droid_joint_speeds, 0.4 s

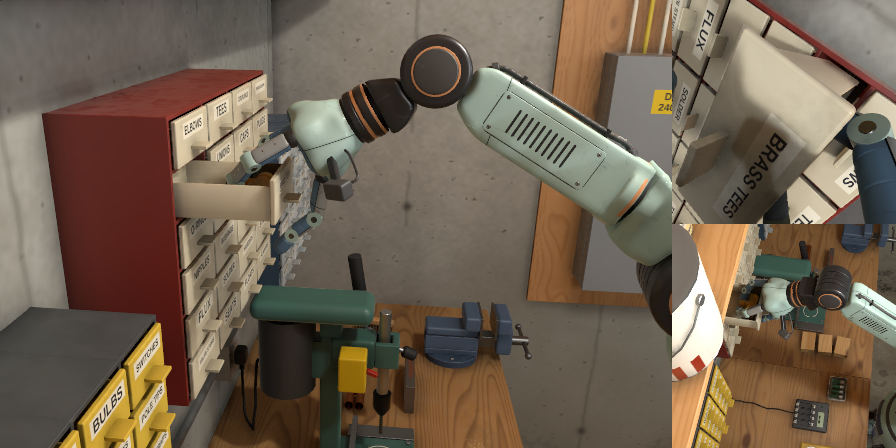R joints 9 9 46 9 62 -8, 608 -60 1581, 85 -1 -52, 52 0 85, 63, tips 0 -85 141, 17 1 144, -16 -1 143. Torso joints 307. Camera 429 626 1782, 9 -94 -33, -99 -10 1

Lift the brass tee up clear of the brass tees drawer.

[0.06, -0.31, 0.28, 0.11, -0.30, -0.09, 0.65, 0.000, 0.000, 0.000, 0.003, 0.001, 0.001, -0.003, 0.002, 0.001, 0.001]
